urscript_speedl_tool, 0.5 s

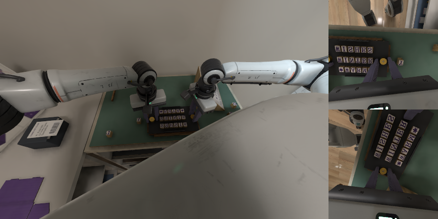R 145 467 285, 0 100 0, -30 0 95, 32. L -61 467 271, 0 100 0, -97 0 -26, 35. Base. Head -28 55. Camera 512, 0 82 57, 100 0 0

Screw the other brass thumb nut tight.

speedl(in_tool([0.000, 0.000, -0.036, 0.00, 0.00, 0.00]), a=5) # right
rq_move(185) # right
speedl(in_tool([0.000, -0.001, -0.036, 0.00, 0.00, 0.00]), a=5) # left
rq_move(186) # left
set_base([0.000, 0.000, 0.000])
set_head([0.00, 0.00])
